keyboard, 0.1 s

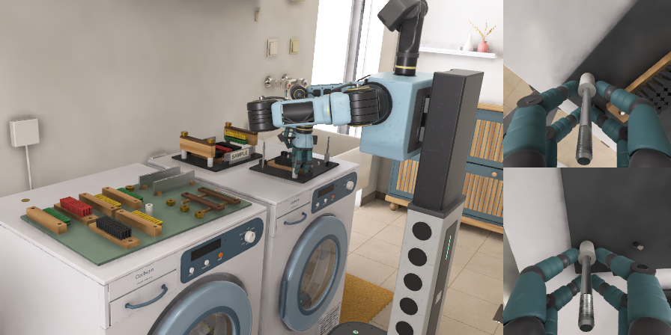R 204 527 1959, 0 100 0, -61 0 -79, 16, tips 19 -16 130, 19 16 131, -19 8 128, -19 -6 127. L 205 528 1663, 0 100 -2, -13 2 99, 16, tips 18 16 131, 19 -16 130, -19 -7 128, -19 7 128. Base. Camera 1420, 2 30 95, 100 -6 0

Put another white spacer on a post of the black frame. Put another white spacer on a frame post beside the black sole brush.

R> z10 thumb 0 -3 0 index 0 2 0 middle 0 4 1 ring 0 -5 1 L> z10 thumb 0 3 0 index 0 -3 0 middle 0 -5 1 ring 0 5 1
